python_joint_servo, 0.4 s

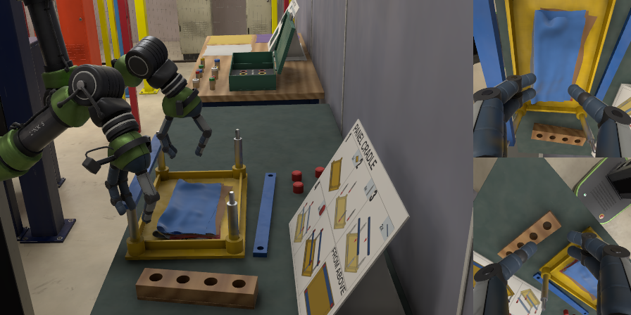R joints 4 -9 135 -22 -92 -152, 414 -287 189, 0 0 -100, -77 64 0, 41, tips 0 -30 145, 12 29 147, -12 29 146. L joints -33 3 120 -20 -88 -153, 460 23 176, -1 0 -100, 100 0 -1, 44, tips 0 31 145, 12 -30 147, -12 -30 147. Torso joints 717. Base. Camera 671 -1145 668, -7 91 -40, 100 6 -4
right.servo_j([0.073, -0.154, 2.352, -0.382, -1.597, -2.657])
right.gripper.move(0.041)
right.move_thumb(0.000, -0.030, 0.145)
right.move_index(0.012, 0.029, 0.147)
right.move_middle(-0.012, 0.029, 0.146)
left.servo_j([-0.568, 0.055, 2.088, -0.351, -1.534, -2.671])
left.gripper.move(0.044)
left.move_thumb(0.000, 0.031, 0.145)
left.move_index(0.012, -0.030, 0.147)
left.move_middle(-0.012, -0.030, 0.147)
torso.move(0.717)
base.move(0.000, 0.000, 0.000)

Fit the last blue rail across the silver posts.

right.gripper.move(0.042)
right.move_thumb(0.000, -0.029, 0.146)
left.servo_j([-0.434, 0.228, 1.789, -0.262, -1.364, -2.768])
